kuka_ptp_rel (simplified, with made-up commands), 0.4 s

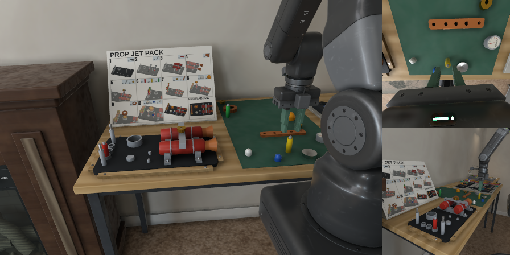R joints -4 30 120 1 30 3, 369 -41 888, 1 1 -100, -1 -100 -1, 29. Torso joints 470. Camera -235 312 1229, 89 -9 -45, -13 -99 -4

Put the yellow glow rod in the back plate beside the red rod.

PTP_REL {A1 0.76, A2 0.70, A3 -0.14, A4 -0.14, A5 -0.28, A6 -0.68}
